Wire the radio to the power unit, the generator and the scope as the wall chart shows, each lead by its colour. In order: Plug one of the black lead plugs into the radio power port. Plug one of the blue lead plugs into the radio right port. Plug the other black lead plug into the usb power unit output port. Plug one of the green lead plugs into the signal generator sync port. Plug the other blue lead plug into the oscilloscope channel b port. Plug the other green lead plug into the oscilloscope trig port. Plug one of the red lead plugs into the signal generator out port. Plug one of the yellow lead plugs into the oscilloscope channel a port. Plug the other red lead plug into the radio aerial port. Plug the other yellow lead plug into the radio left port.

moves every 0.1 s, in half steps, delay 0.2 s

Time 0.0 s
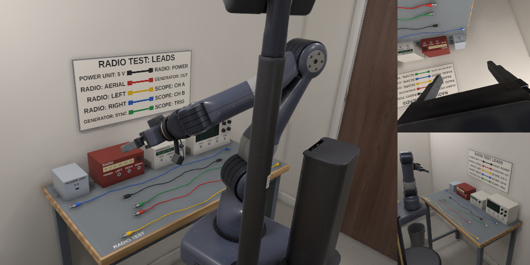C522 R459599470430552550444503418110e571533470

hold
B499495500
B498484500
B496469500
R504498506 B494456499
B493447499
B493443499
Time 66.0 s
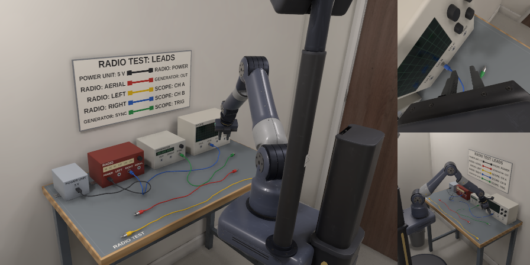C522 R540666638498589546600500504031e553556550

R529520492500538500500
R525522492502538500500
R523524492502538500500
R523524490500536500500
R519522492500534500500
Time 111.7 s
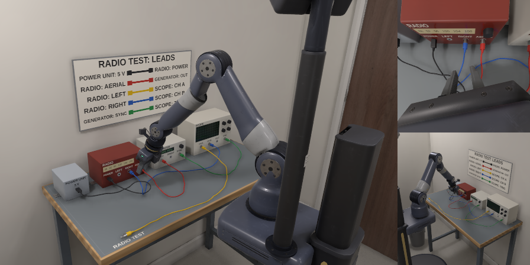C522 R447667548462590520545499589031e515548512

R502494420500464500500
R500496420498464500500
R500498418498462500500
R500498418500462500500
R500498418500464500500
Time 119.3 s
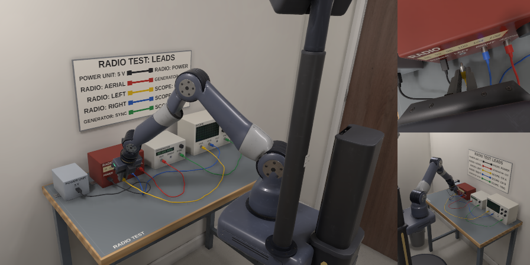C522 R427678549471590532574500567013e498563509

R500502522
R495500518
R493498515
R495498510
R495498510500500502500
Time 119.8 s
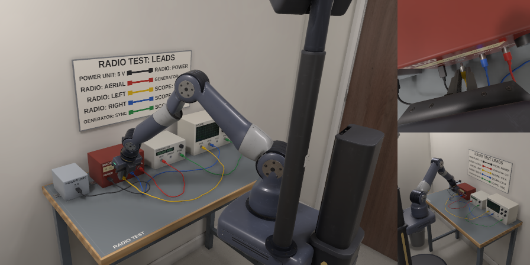C522 R426678553471590532574500567013e498564511

R491498513502500504500
R489496515
R485496519
R482496523504500504500
R482496521
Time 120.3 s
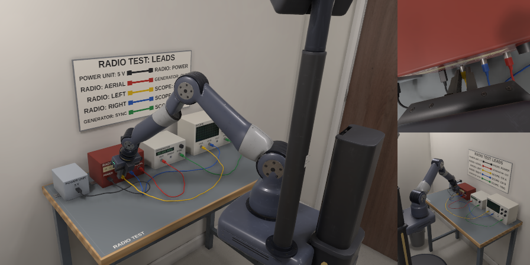C522 R424678555471590532574500567013e497566512

R482496521
hold
hold
R489496513
R496496504502500506500
R500498500500500504500
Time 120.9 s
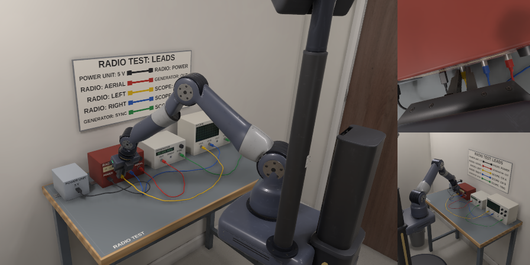C522 R423678556472590532574499567013e497567513

R504498500500500502500
R504498500
hold
hold
R504498500500500500518
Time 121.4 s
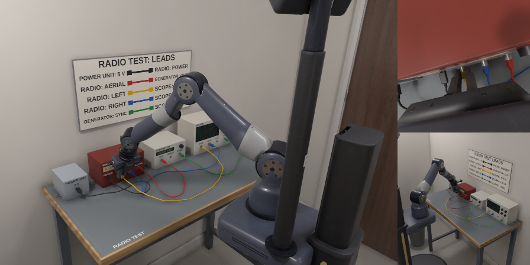C522 R423678556471590532574500567013e497566513

hold
hold
R502496500
R506486496
R513470487
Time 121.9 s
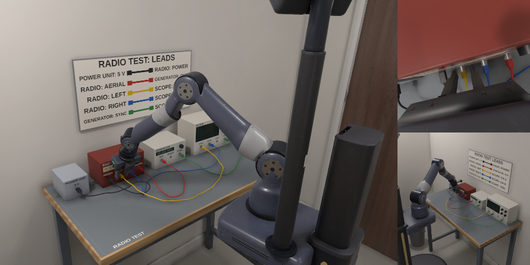C522 R424679555471590532574500567031e497566513

R522452476500500500540
R533440465500500500540
R541436459500500500540
R545438454500500500537
R548438450
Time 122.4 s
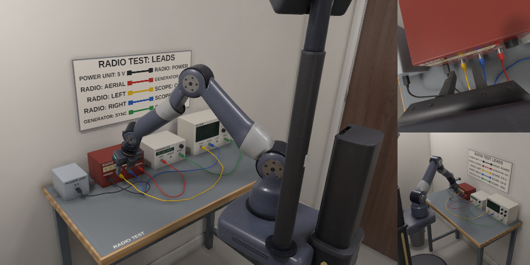C522 R428669550471590532574500567043e503558509

R550442448
R550444448
R548448448
R543456457
R535466465
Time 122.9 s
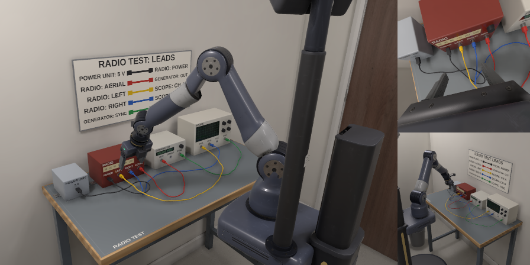C522 R440653537470590532574500567080e517542499

R522480478
R509492491
R502498500
hold
hold
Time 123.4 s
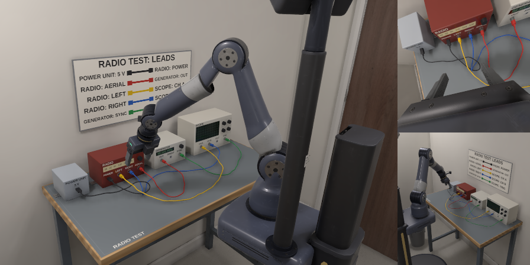C522 R447646529471590532574500567080e526536494

hold
hold
hold
hold
hold
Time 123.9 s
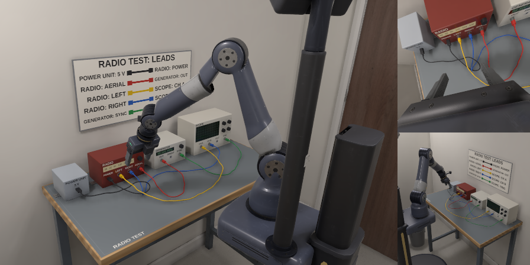C522 R447646529471590532574500567080e526536494

hold
hold
hold
hold
hold
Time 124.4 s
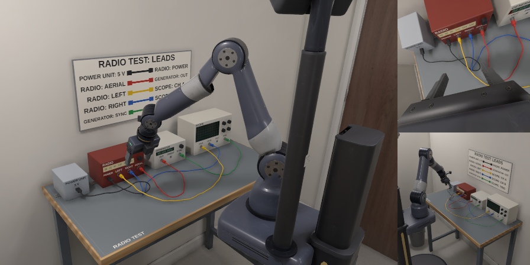C522 R447646529471590532574500567080e526536494

done
